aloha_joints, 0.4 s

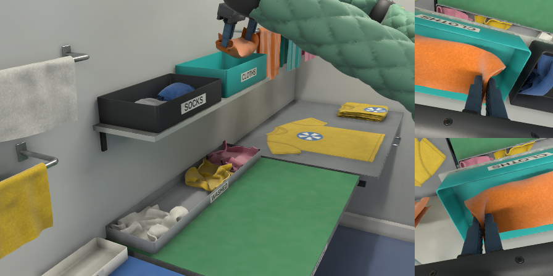R joints 112 49 -89 98 96 -95 49, 820 -275 500, 25 2 -97, 0 100 2, 6. L joints 120 17 -100 86 105 -84 67, 820 -91 501, 25 -2 -97, 1 100 -2, 8. Torso joints 652. Base. Camera 206 1148 684, 46 -82 -34, -88 -48 -1
[2.098, 0.293, -1.748, 1.505, 1.840, -1.473, 1.178, 0.07, 1.962, 0.854, -1.561, 1.703, 1.679, -1.653, 0.856, 0.06, 0.652, 0.000, 0.000, 0.000]

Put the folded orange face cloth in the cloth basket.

[2.068, 0.248, -1.788, 1.395, 1.794, -1.453, 1.114, 0.05, 1.937, 0.799, -1.593, 1.605, 1.607, -1.613, 0.808, 0.00, 0.652, 0.000, 0.000, 0.000]
